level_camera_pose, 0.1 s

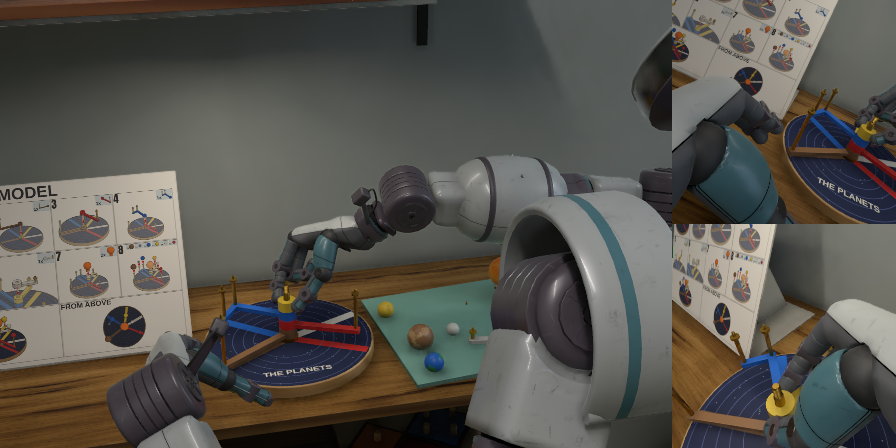R -89 661 1206, -45 78 -44, -69 1 73, 14, tips 22 33 153, 24 80 155, 9 55 79. L -164 654 976, 52 62 59, 72 6 -69, 119, tips 21 14 152, 30 -130 154, 6 -130 154. Base. Camera 757, -1 40 92, 100 2 0
R478665552455578456431501573014t500500500i500500500m500500500 L459663494552562559572506431119t500500500i500500500m500500500 B500500500

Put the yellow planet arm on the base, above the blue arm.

R478665552455578456431501573017t500497500i500502500m500499500
